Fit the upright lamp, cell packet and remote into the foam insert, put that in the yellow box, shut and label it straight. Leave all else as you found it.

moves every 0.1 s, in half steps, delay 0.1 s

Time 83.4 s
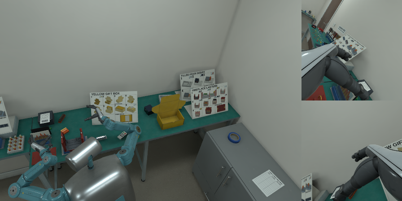C543 R395795524401515500496470595096t515488623i521606624m504606625e487847526 L324806472486512598599511513096t515512623i521394624m504394625e309846395

hold
R500498500 L500498500
R502492499e503492498 L502492499e508506507
R502484499e506484495 L502484499e514508512
R503478498e507478492 L502478499e517504510
R502472499e508472491 L502472499e518498507
R500466497e507466490 L502466499e520490503
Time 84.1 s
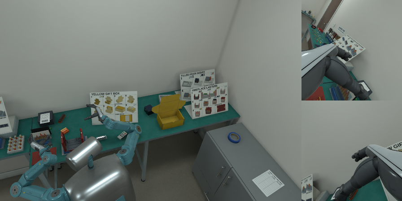C543 R395791523401515500496470595096t515488623i521606624m504606625e488844526 L325802471486512598599511513096t515512623i521394624m504394625e311847397

R502460499501500502500e509460488 L502460499501500502500e523482500
R502454499e508456487 L500454497e521478502
R500450500e504452489 L500448500e523474508
R500448500e502450489 L500448500e523470508
R502452499e503454488 L500454500e521470502
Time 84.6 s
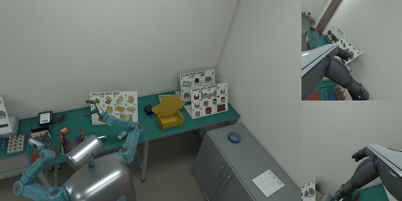C543 R396780523401515500496469595096t515488623i521606624m504606625e490833523 L325791471486512598598511513096t515512623i521394624m504394625e317841398

R500458500e506458488 L502458499e519472496
R500460500e508458487 L500460500e518470494
R500460500e506458488 L500458500e518470494
R500458500e506458488 L500458500e519470496
R500458500e506456488 L500458500e519468496
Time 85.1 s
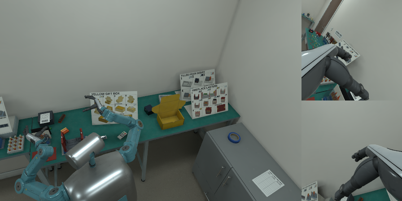C543 R396768523401515500496469595096t515488623i521606624m504606625e491821519 L325779471486512598598511513096t515512623i521394624m504394625e322833398

R500456500e504454489 L500456500e518466497
R500458500e504458489 L500458500e518468497
R500458500e504456489 L500458500e518466497
R500458500e504456489 L500458500e518466497
R500460500e504458489 L500460500e516466495
